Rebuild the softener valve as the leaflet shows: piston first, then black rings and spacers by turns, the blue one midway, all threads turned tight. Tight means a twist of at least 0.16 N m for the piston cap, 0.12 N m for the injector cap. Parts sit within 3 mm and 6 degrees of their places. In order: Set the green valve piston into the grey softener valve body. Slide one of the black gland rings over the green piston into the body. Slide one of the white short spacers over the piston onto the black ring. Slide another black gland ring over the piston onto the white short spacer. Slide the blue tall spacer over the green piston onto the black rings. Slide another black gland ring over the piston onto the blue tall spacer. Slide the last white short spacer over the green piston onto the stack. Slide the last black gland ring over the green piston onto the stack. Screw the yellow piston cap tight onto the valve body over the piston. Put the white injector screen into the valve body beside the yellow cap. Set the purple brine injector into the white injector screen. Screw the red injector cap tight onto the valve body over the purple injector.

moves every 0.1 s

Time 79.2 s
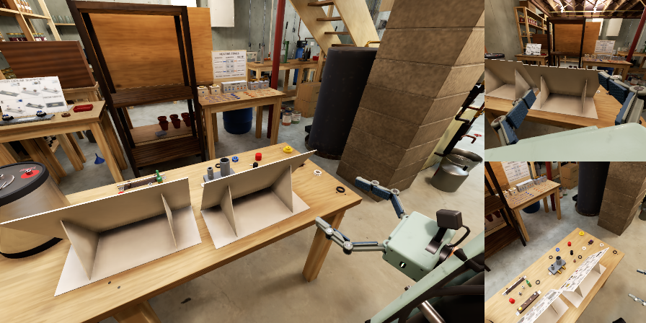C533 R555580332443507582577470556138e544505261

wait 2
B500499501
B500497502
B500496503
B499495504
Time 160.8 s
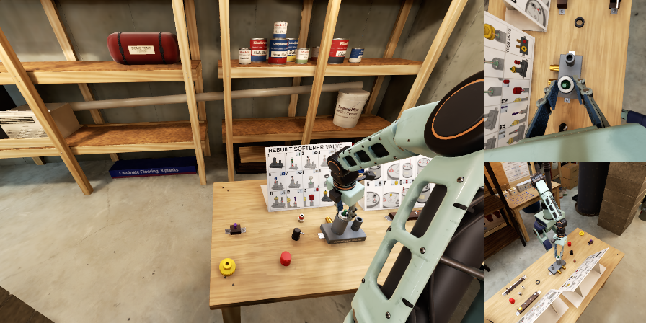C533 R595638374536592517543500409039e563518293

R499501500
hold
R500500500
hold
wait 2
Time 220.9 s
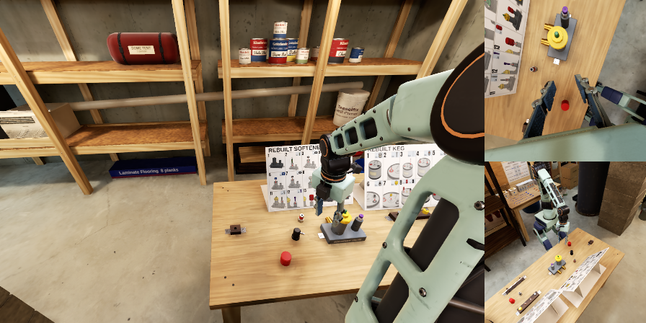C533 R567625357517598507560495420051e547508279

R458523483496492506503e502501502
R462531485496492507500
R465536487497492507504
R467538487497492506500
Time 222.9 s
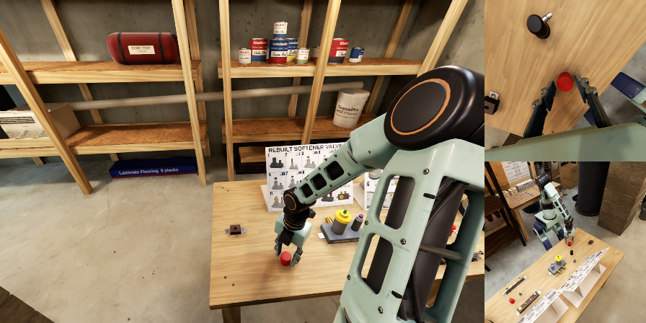C533 R538663346500600500577500436049e557519301

R500500500500500500460
R500500500500500500460
R500500500500500500460
R500500500500500500462
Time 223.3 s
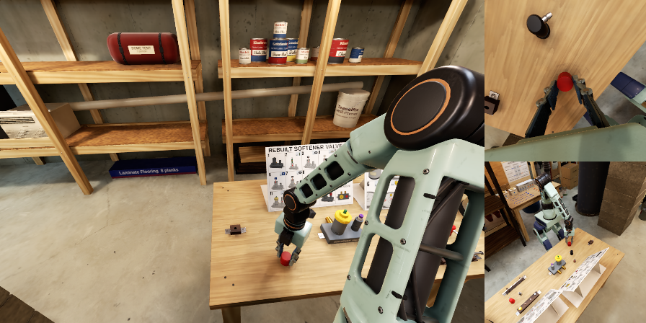C533 R538663346500600500577500436036e557519301

hold
hold
R502490501
R506479502
R515470504500499500500
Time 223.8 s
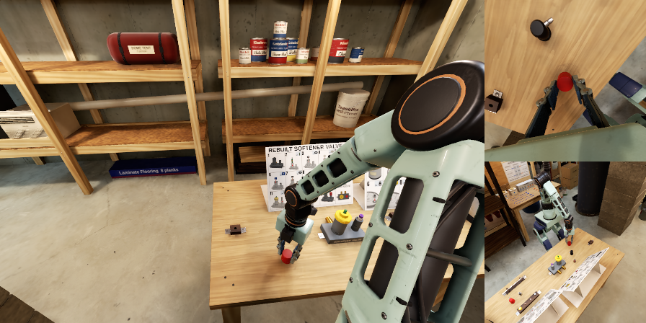C533 R539658346500600500577500436036e557517297

R523465507500498500500
R528461509500497500500
R529460510499497500500
R530462510499498500500
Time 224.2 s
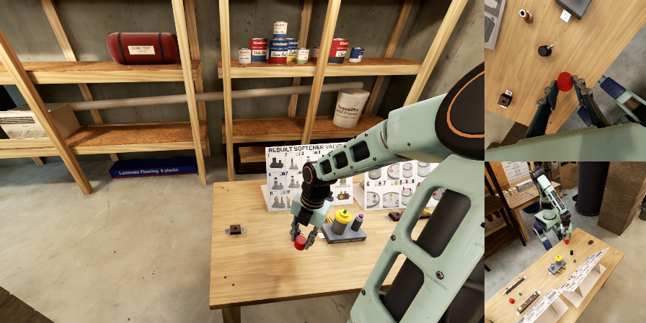C533 R550642350500600500579500439036e557512285

R532463511500498500500
R536469512500497500500
R542475514500497500500
R545484514500498500500
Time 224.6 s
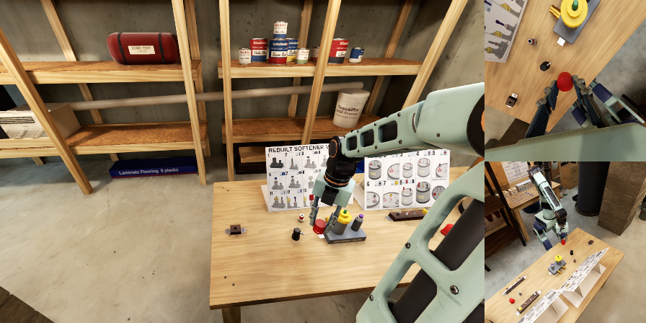C533 R566628355500600500582501442036e559512280

R547488515500498499500
R547490516500497499500
R546492516500497500500
R548494515500498500500
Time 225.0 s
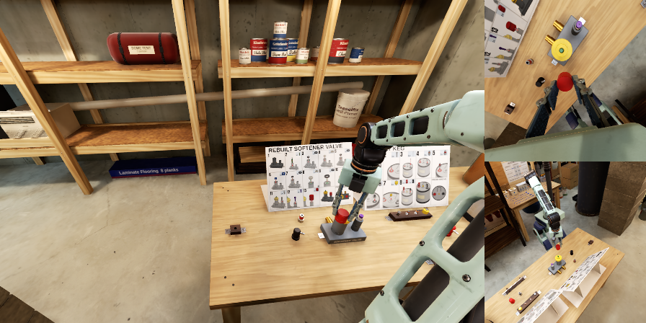C533 R587623362499600500584500445036e570517283

R548499515500498499500
R543510514500497499500
R538520513501497499500
R528523509501498499500e521519509
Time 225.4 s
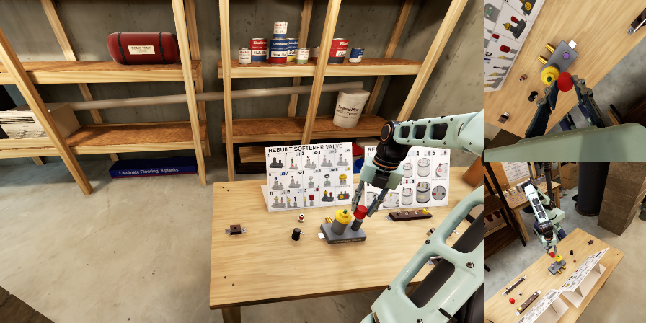C533 R606627367499600499586500449036e581526289

R516518506
R506509503
R501502501
hold
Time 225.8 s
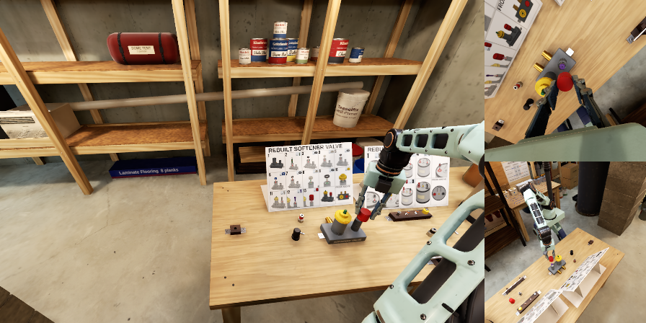C533 R610632369500600500586500449036e585530291

hold
R505501508
R509502515
R509506515
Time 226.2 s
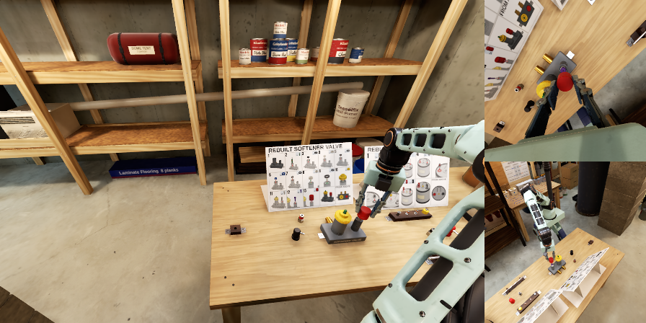C533 R612632372500600500586500449036e586533294

R506508511
R503509506
R501511502
R500511500
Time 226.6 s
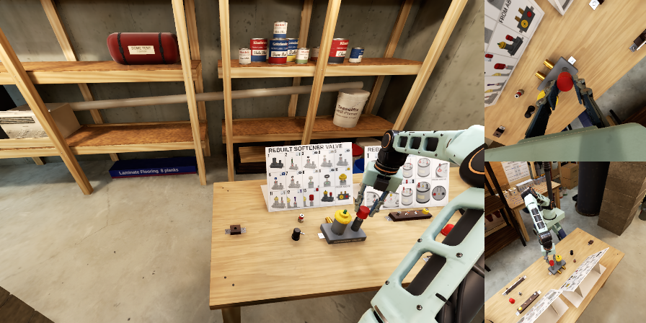C533 R614636375500600500586500449036e588536297

R500511500
R500510500
R500508500
R500506500
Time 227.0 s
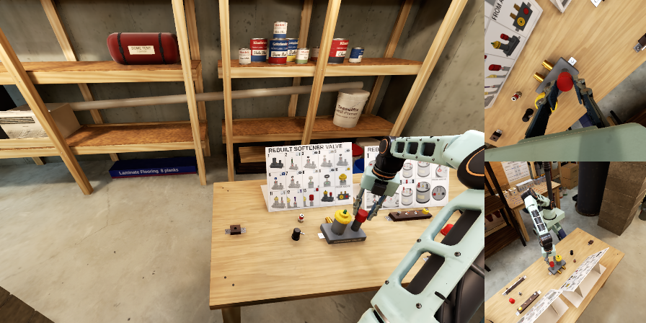C533 R614641375500600500586500449036e589538297

R499506500
hold
R500503500
hold
hold
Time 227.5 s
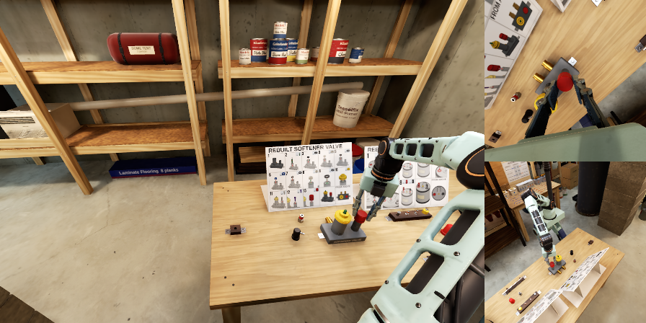C533 R614642375500600500586500449036e589538298

R500502500500507500500
R500502500500518500500
R500502501500534500500
R500502501500547500500
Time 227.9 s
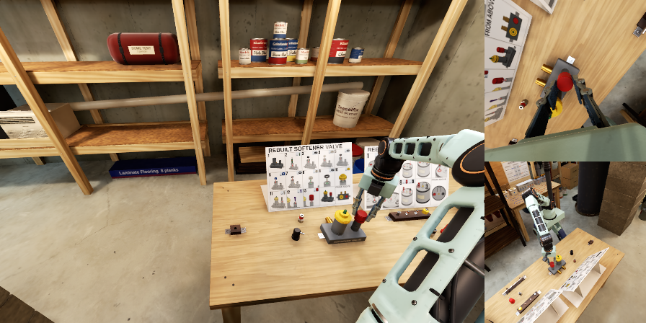C533 R614642375500600500569500428036e587537299

R500502501500553500500
R500502501500554500500
R500502501500555500500
R500502501501555500500
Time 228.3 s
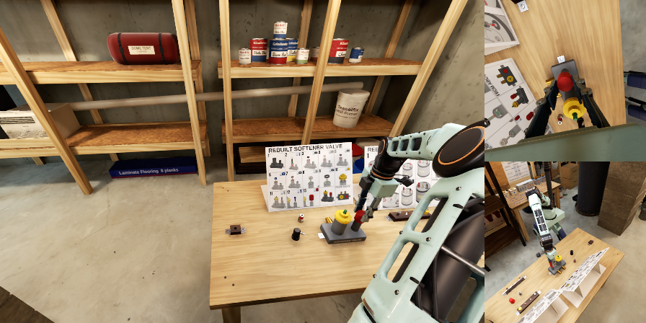C533 R614642376500600500495500400036e581535303

R501502502501555500500
R501502502500556500500
R501501501500554500500
R502501501500555500500
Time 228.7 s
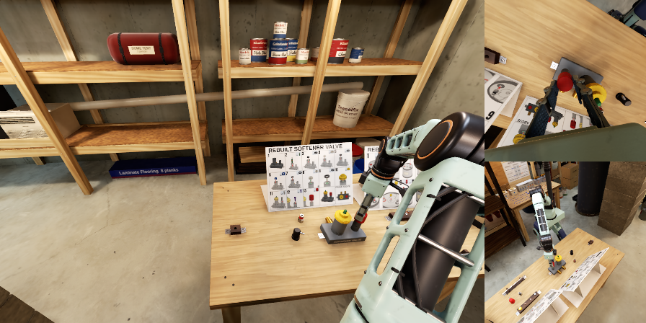C533 R614642376500600500423500436036e576533307

R502501501500555500500e491500508
R502501501500555500500
R502501501500554500500
R502501501500554500500
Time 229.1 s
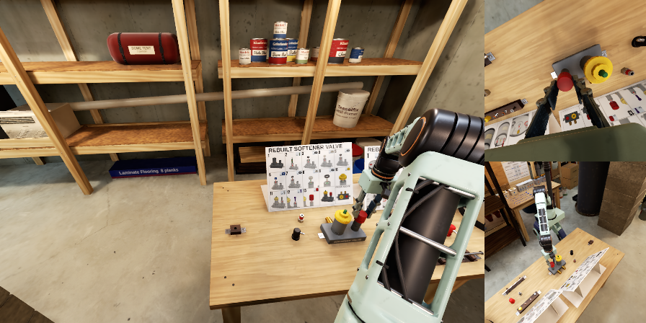C533 R614642376500600500401500514036e571533310

R502501500500554500500
R502501500500554500500
R502501500500554500500
R502501500500554500500
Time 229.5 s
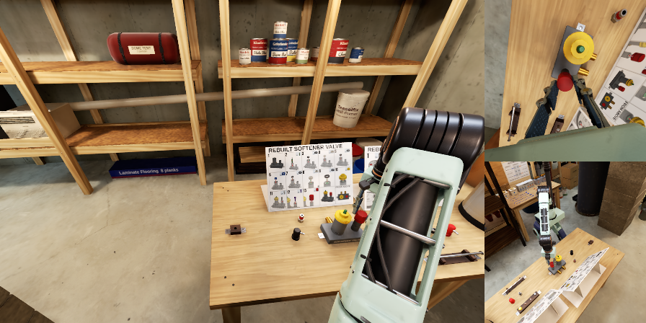C533 R615642376500600500443500582036e566533314

R502501499500554500500
R502501499500554499500
R501501499500554499500
R501500499500555499500
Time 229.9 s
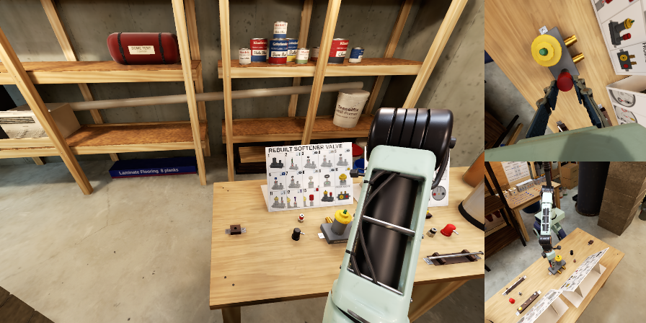C533 R615642376500600500522500598036e561533317

R501500499500554500500
R501500499500554500500e491503507
R500500499499553499500
R500500499499554499500
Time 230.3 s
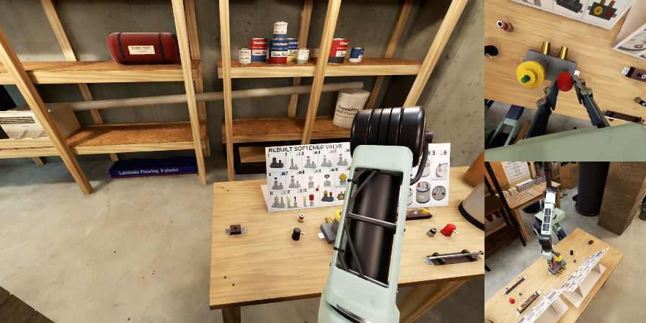C533 R614642376500600500587500550036e556535321

R500500500500554500500
R500500500500554500500
R500500500500555500500
R500500500500552500500
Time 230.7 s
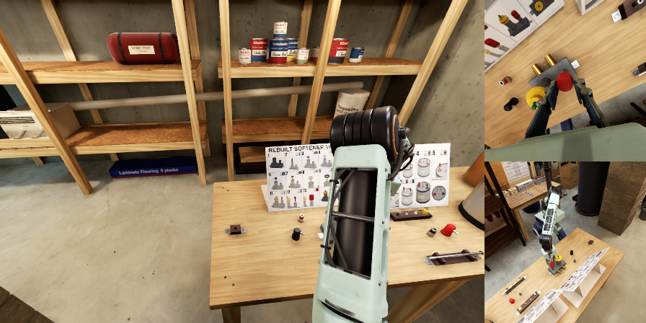C533 R614642375500600500595500470036e551537325

R500500500500539500500
R501500500499524500500
R501499500500512500500
hold
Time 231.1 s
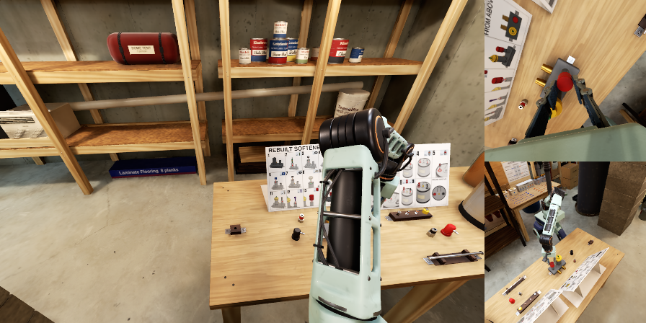C533 R614642375500600500575500434036e548539327

hold
R501500500500499500511
hold
hold
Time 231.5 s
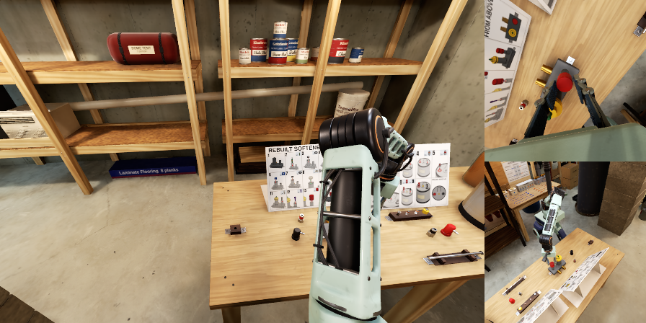C533 R614642376500600500575500434045e548539327

hold
R499500500500498500500
R499499500500492500500
R500499500500483500500
